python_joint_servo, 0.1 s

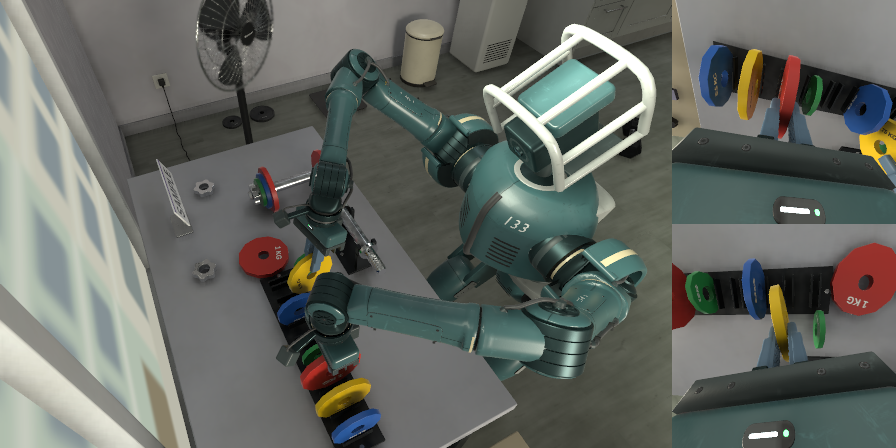R joints 131 27 -118 97 -64 69 -132, 492 -94 971, 24 9 -97, 21 -98 -4, 12. L joints 124 16 -122 69 -53 85 -138, 544 113 965, 0 0 -100, 2 -100 0, 13. Torso joints 254. Base. Camera 686 426 1732, -28 -59 -75, -90 43 1
right.servo_j([2.294, 0.478, -2.061, 1.699, -1.119, 1.211, -2.298])
right.gripper.move(0.012)
left.servo_j([2.160, 0.287, -2.122, 1.201, -0.919, 1.477, -2.400])
left.gripper.move(0.013)
torso.move(0.254)
base.move(0.000, 0.000, 0.000)

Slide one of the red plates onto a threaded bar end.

right.servo_j([2.227, 0.374, -2.048, 1.450, -1.002, 1.383, -2.367])
right.gripper.move(0.000)
left.servo_j([2.166, 0.289, -2.120, 1.204, -0.917, 1.481, -2.399])
left.gripper.move(0.000)
